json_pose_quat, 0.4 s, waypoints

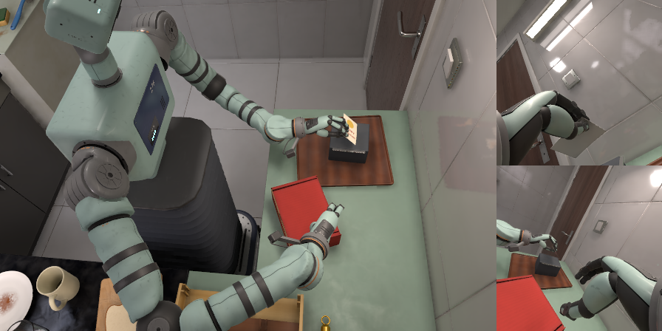R 503 -166 1012, -3 51 -86, 64 67 38, 46, tips 13 10 105, 18 69 105, 4 69 105. L 556 132 964, 87 -5 -49, -49 -17 -85, 0, tips 13 -37 103, 20 -44 105, 4 -47 104. Base. Camera 472 -558 1873, -17 52 -84, 98 13 -12
{"right": {"position": [0.503, -0.166, 1.012], "rotation": [0.103, -0.322, -0.909, -0.245], "gripper": 0.046, "thumb": [0.013, 0.010, 0.105], "index": [0.018, 0.069, 0.105], "middle": [0.004, 0.069, 0.105]}, "left": {"position": [0.556, 0.132, 0.964], "rotation": [0.308, -0.652, 0.567, -0.399], "gripper": 0.000, "thumb": [0.013, -0.037, 0.103], "index": [0.020, -0.044, 0.105], "middle": [0.004, -0.047, 0.104]}, "base": [0.000, 0.000, 0.000]}

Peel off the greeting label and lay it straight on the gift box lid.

{"right": {"thumb": [0.013, 0.009, 0.104], "middle": [0.003, 0.070, 0.105]}, "left": {"position": [0.535, 0.094, 0.979], "rotation": [0.220, -0.615, 0.656, -0.379], "thumb": [0.015, -0.051, 0.097], "index": [0.017, -0.033, 0.100], "middle": [0.003, -0.042, 0.103]}}
